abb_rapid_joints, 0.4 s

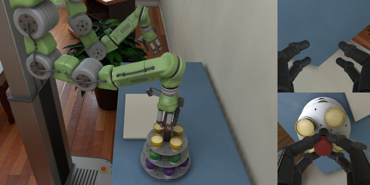R joints 7 -3 71 43 125 142 49, 537 -255 212, 2 -1 -100, 36 93 0, 7, tips 19 -12 144, 18 11 145, -18 12 144, -18 -13 145. L joints 32 3 7 116 127 135 45, 433 433 173, 27 21 -94, -62 78 0, 54, tips 19 35 146, 18 -35 147, -18 -34 146, -18 34 146. Torso joints 818. Base. Camera 519 -1054 919, -9 81 -58, 99 12 0
T_ROB_R: MoveAbsJ [7.3,-2.6,70.5,42.9,124.8,141.6,48.6], vmax, fine, tool0;
T_ROB_R: g_MoveTo 7.3;
T_ROB_R: Set_thumb [19.2,-11.8,144.5];
T_ROB_R: Set_index [18.4,11.4,144.7];
T_ROB_R: Set_middle [-18.4,12.2,144.4];
T_ROB_R: Set_ring [-18.4,-12.9,145.3];
T_ROB_L: MoveAbsJ [31.9,2.6,7.4,116.2,127.4,134.8,45.3], vmax, fine, tool0;
T_ROB_L: g_MoveTo 53.7;
T_ROB_L: Set_thumb [18.5,34.9,146.3];
T_ROB_L: Set_index [18.4,-34.8,146.7];
T_ROB_L: Set_middle [-18.4,-33.8,146.2];
T_ROB_L: Set_ring [-18.4,33.9,146.3];
Set_torso [817.7];
Set_base [0.0,0.0,0.0];

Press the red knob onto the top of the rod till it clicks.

T_ROB_R: MoveAbsJ [7.3,-3.1,72.9,41.4,122.9,144.2,46.6], vmax, fine, tool0;
T_ROB_R: g_MoveTo 0.0;
T_ROB_R: Set_thumb [18.2,2.1,138.2];
T_ROB_R: Set_index [18.4,-12.2,133.5];
T_ROB_R: Set_middle [-18.4,-7.9,135.1];
T_ROB_R: Set_ring [-18.4,12.2,133.5];
T_ROB_L: MoveAbsJ [31.9,2.6,7.6,116.3,127.0,135.3,44.9], vmax, fine, tool0;
T_ROB_L: Set_thumb [18.5,34.7,146.3];
T_ROB_L: Set_index [18.4,-34.2,146.6];
T_ROB_L: Set_middle [-18.4,-34.1,146.2];
T_ROB_L: Set_ring [-18.4,34.0,146.3];
Set_torso [816.5];
Set_base [0.1,0.0,0.0];
